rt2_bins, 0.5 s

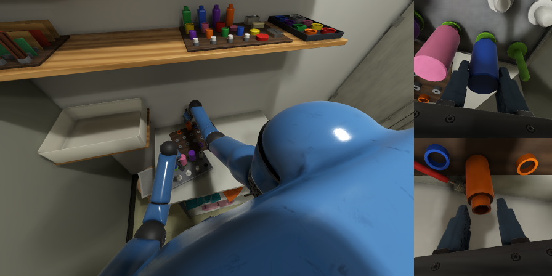R 756 -390 907, 50 3 -87, -6 100 0, 39. L 518 -126 909, 28 -2 -96, 8 100 0, 39. Base. Head -38 52. Camera 90 -47 1638, 48 -38 -79, -62 -78 0

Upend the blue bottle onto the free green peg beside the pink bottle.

0 128 128 127 128 128 128 205 128 129 126 128 128 128 111 128 128 128 128 128
